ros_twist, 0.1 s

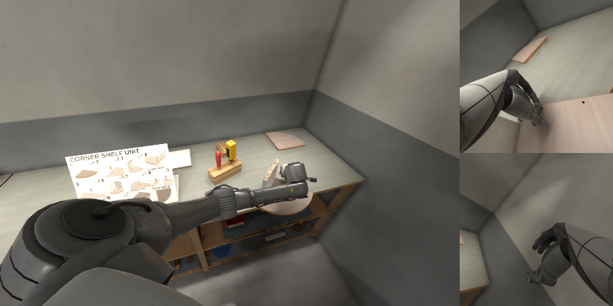R 700 -313 471, 60 -5 -80, 80 5 60, 48, tips 13 18 134, 25 83 135, 7 82 135, -12 83 131. L 773 70 35, 6 3 -100, -93 -37 -7, 0, tips 18 -41 122, 19 -60 124, 7 -49 68, -11 -47 60. Base. Head 31 40. Camera 130 42 713, 66 39 -64, 51 -86 0

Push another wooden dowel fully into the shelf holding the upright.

right_twist: {linear: {x: 0.000, y: 0.000, z: 0.000}, angular: {x: 0.00, y: 0.00, z: 0.00}}
right_gripper: {position: 0.048}
right_thumb: {thumb_x: 0.000, thumb_y: 0.000, thumb_z: 0.000}
right_index: {index_x: 0.000, index_y: 0.000, index_z: 0.000}
right_middle: {middle_x: 0.000, middle_y: 0.000, middle_z: 0.000}
right_ring: {ring_x: 0.000, ring_y: 0.000, ring_z: 0.000}
left_twist: {linear: {x: 0.000, y: 0.000, z: 0.000}, angular: {x: 0.00, y: 0.00, z: 0.00}}
left_gripper: {position: 0.001}
left_thumb: {thumb_x: 0.000, thumb_y: 0.000, thumb_z: 0.000}
left_index: {index_x: 0.000, index_y: 0.000, index_z: 0.000}
left_middle: {middle_x: 0.000, middle_y: 0.000, middle_z: 0.000}
left_ring: {ring_x: 0.000, ring_y: 0.000, ring_z: 0.000}
cmd_vel: {linear: {x: 0.000, y: 0.000}, angular: {z: 0.00}}
head: {pan: 0.00, tilt: 0.00}
